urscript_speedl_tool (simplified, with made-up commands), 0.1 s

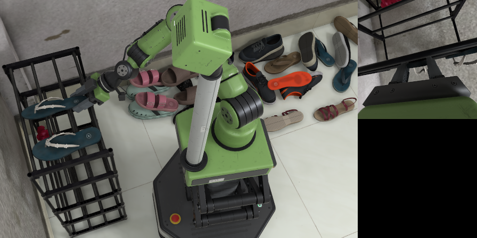R -283 1404 802, -79 56 -26, 27 -6 -96, 45. Camera 2225, 4 88 47, 100 -5 0

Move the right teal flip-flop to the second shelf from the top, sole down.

speedl(in_tool([-0.030, 0.006, -0.021, -0.29, 0.08, 0.59]), a=5)
rq_move(145)
